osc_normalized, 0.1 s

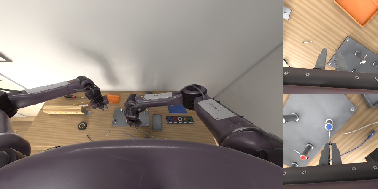R 320 55 71, -1 0 -100, -71 -71 1, 4. L 428 289 114, -1 0 -100, 43 -90 0, 19. Base. Head 0 57. Camera 126 3 786, 54 0 -84, 0 -100 0

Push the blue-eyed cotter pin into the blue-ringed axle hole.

[0.017, -0.017, 0.001, 0.000, 0.000, 0.000, 1.00, 0.000, 0.000, 0.000, 0.000, 0.000, 0.000, 0.65, 0.000, 0.000, 0.000, 0.000, 0.000]
